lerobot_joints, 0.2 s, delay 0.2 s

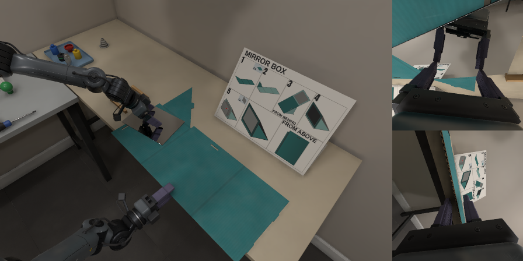R joints -13 -1 -39 50 41 46 112, 358 -64 1, 98 18 0, 0 0 100, 30. L joints 0 38 -34 93 -16 -41 51, 466 260 23, 53 -9 -85, 17 99 0, 94. Torso joints 578. Base. Camera 216 -435 776, 36 54 -76, 83 -55 0
{"right_j1.pos": -12.5, "right_j2.pos": -1.2, "right_j3.pos": -39.0, "right_j4.pos": 49.9, "right_j5.pos": 41.2, "right_j6.pos": 46.0, "right_j7.pos": 112.1, "right_grip.pos": 32, "left_j1.pos": 0.3, "left_j2.pos": 37.9, "left_j3.pos": -33.7, "left_j4.pos": 92.7, "left_j5.pos": -15.6, "left_j6.pos": -40.7, "left_j7.pos": 51.2, "left_grip.pos": 100, "t1.pos": 577.6, "forward.pos": 0.0, "left.pos": 0.0, "turn_left.pos": 0.0}

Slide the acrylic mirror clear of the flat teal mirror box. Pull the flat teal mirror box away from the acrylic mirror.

{"right_j1.pos": -12.9, "right_j2.pos": -0.8, "right_j3.pos": -39.3, "right_j4.pos": 50.9, "right_j5.pos": 41.1, "right_j6.pos": 45.1, "right_j7.pos": 112.2, "right_grip.pos": 0, "left_j1.pos": 0.4, "left_j2.pos": 37.6, "left_j3.pos": -33.9, "left_j4.pos": 92.3, "left_j5.pos": -15.5, "left_j6.pos": -40.7, "left_j7.pos": 51.0, "left_grip.pos": 100, "t1.pos": 577.3, "forward.pos": 0.0, "left.pos": 0.1, "turn_left.pos": 0.0}
